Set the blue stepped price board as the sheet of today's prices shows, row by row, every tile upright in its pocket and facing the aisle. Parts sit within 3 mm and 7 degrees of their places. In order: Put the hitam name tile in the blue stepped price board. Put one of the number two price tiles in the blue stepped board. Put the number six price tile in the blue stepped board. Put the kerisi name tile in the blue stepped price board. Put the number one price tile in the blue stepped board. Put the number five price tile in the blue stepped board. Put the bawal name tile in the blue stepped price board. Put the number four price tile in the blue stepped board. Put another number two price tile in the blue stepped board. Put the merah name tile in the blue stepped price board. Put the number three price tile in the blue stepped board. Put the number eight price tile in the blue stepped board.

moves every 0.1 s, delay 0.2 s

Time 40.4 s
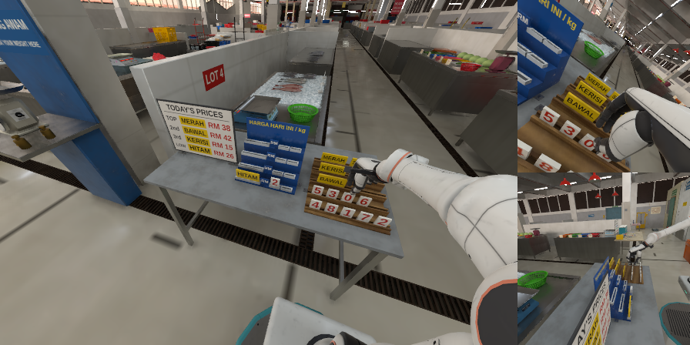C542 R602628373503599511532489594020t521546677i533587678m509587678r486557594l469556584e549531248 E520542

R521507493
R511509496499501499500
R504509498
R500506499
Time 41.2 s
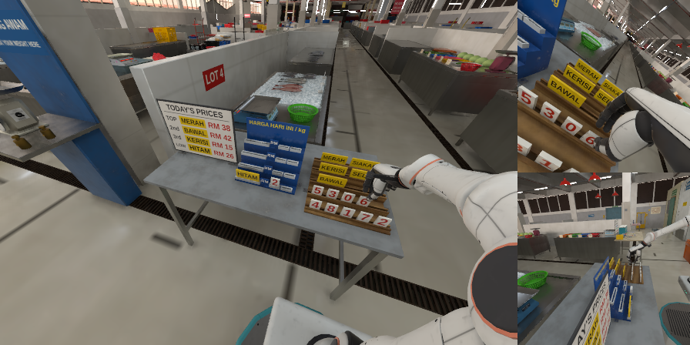C542 R615632368503600507532492594020t521546677i533587678m509587678r486557594l469556584e553531253 E520542

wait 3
R499499500
hold
hold
R499500499
R499504499
R500509499
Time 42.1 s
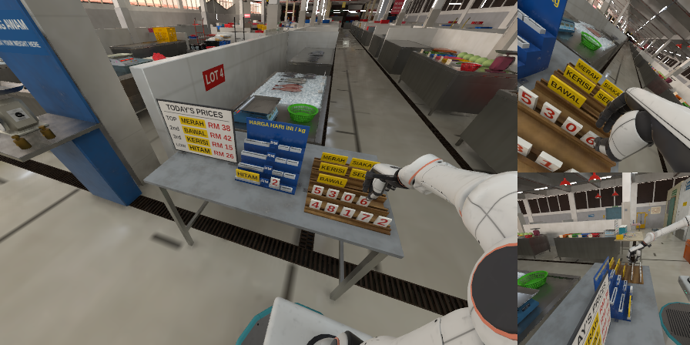C542 R615632369503600507532492594020t521546677i533587678m509587678r486557594l469556584e552531253 E520542

R500515499500499500500
R500519499t500504500i500497500m500497500
R500517499t500506500i500495500m500495500
R500510499i500495500m500495500
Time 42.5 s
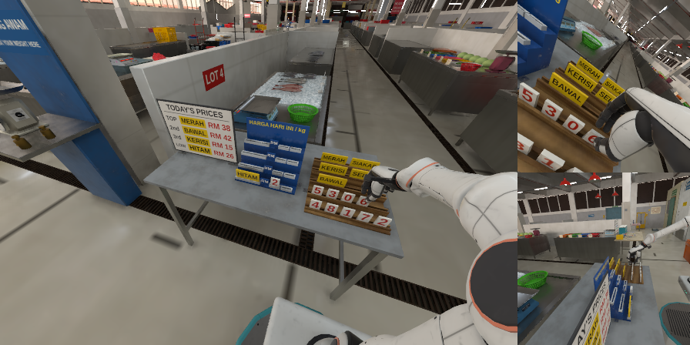C542 R614635369503600508532492595020t521546677i533587678m509587678r486557594l469556584e553531254 E520542

R500503499500500500500t500506500i500495500m500495500
Rt500505500i500495500m500495500
Rt500505500i500494500m500495500
Rt501503499i500498499m500499499
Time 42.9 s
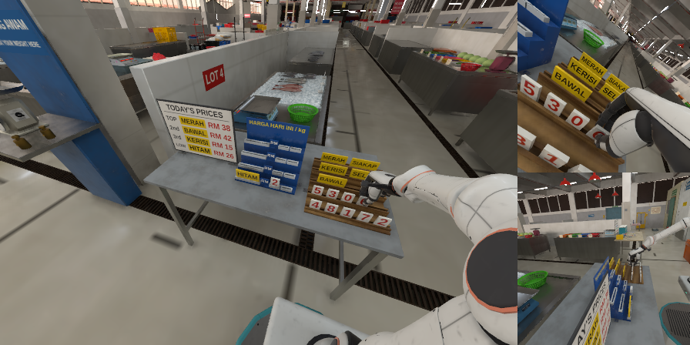C542 R614641368503600507531492595008t521553677i534581678m509582678r486557594l469556584e555532256 E520542

Rt501508497i499497498m499498498r500500497l501500498
R499498500t501513495i499496497m499496497r500500496l501501496
R499491500t501514495i499494498m499494497r500500496
R499482499r500500496l501501496
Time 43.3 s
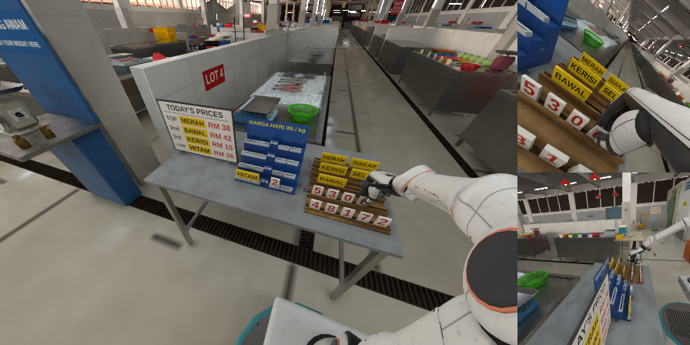C542 R614641368503600507531492595005t521554677i534579678m509580678r486557593l470556584e555532256 E520542

R497469500t502512496r500500496l501501497
R492458501r499500496l501501497
R481459500501500500500i498494498r499501496l500501497
R470465501502500500500
